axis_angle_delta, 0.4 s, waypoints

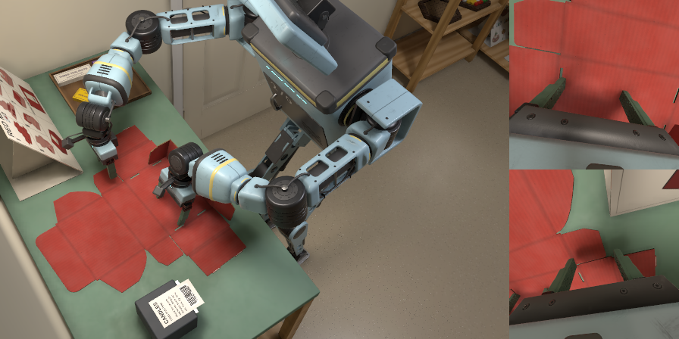R 615 -226 861, 0 7 -100, -6 -100 -7, 70. L 534 -11 837, 26 0 -97, -1 -100 0, 100. Base. Camera 934 648 2128, -43 -39 -81, -77 63 11

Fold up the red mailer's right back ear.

right position: 0.6 0.3 -2.6; rotation: 0.02 -0.28 0.96 2.4
left position: 0.1 0.1 -0.8; rotation: 0.96 0.02 0.28 1.3; gripper: 10.0
base: 0.0 0.0 0.0
